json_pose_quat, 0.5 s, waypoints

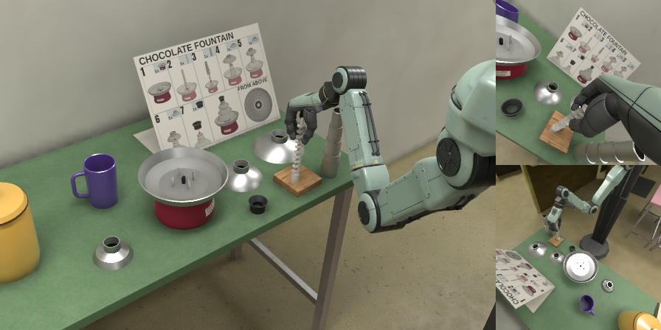R 667 -204 197, 0 0 -100, 100 0 0, 17, tips 20 37 149, 31 72 150, 8 74 150, -13 49 79. Camera -256 853 1128, 59 -54 -60, -65 -76 5
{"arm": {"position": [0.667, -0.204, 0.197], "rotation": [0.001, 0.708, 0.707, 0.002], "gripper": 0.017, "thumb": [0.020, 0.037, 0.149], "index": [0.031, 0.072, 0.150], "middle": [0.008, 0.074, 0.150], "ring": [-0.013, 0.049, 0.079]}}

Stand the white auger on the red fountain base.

{"arm": {"rotation": [0.001, 0.708, 0.706, 0.003], "gripper": 0.000, "thumb": [0.024, 0.076, 0.131], "index": [0.027, 0.052, 0.143], "middle": [0.007, 0.054, 0.140], "ring": [-0.013, 0.049, 0.073]}}
